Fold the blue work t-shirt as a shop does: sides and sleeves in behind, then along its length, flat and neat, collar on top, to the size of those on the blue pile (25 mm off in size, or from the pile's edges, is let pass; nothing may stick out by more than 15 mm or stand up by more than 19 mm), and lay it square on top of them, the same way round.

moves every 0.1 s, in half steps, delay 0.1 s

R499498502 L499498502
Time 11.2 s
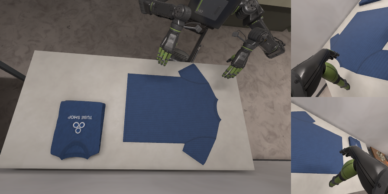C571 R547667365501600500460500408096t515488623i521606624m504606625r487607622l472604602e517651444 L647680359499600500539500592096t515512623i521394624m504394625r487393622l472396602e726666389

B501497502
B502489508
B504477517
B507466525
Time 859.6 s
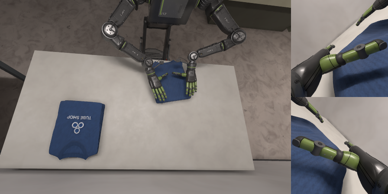C571 R543733334517592465540461417096t623504533i527643597m504652603r482645597l461625583e463665399 L597732345498592461503539592096t623497533i527358599m505349605r482358600l462375583e667669411

hold
hold
hold
hold
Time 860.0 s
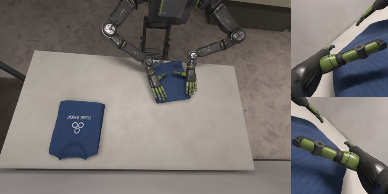C571 R543733335517592465540461417096t623503533i527643597m504652603r482645597l461625583e462665399 L597731346498592461503539592096t623497533i527358599m505349605r482358600l462375583e667669411

hold
hold
R499496502
hold
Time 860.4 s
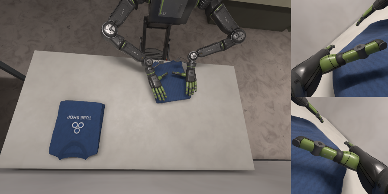C571 R543733335517592465540461417096t623503533i527643597m504652603r482645597l461625583e462665399 L597732346498592461503539592096t623497533i527358599m505349605r482358600l462375583e667669411

hold
hold
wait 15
R494502530 L494502528
R488506557 L488506557
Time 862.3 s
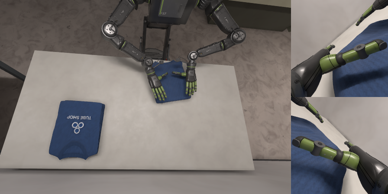C571 R543734337517592465540461417096t623503533i527643597m504652603r482645597l461625583e461665400 L596732348498592461503539592096t623497533i527358599m505349605r482358600l462375583e667670411

R485510573 L482510574
R483512577e470516525 L482512576e496520505
R484516571e475514523 L484516569e493520502
R486518557e480518521 L488518557e492524506
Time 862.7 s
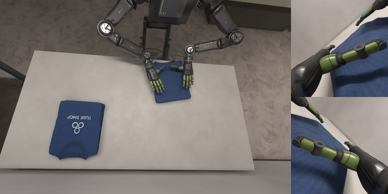C571 R539736353517592465540461417096t623503533i527643597m504652603r482645597l461625583e454669406 L593735364498592461503540592096t623497533i527358599m505349605r482358600l462375583e667675413

R494522534e491518514 L492522535e492522504
R499524515e500518506 L497524516
R501528504e506518502 L501526504
R499526502e508518501 L499526502
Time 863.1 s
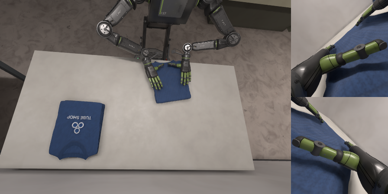C571 R539742357517592465540461417096t623503533i527643597m504652603r482645597l461625583e454673408 L592740368498592461503539592096t623497533i527358599m505349605r482358600l462375583e666679414

R499522502e506514500 L499522502
R499514502 L499516502
R499506502
hold
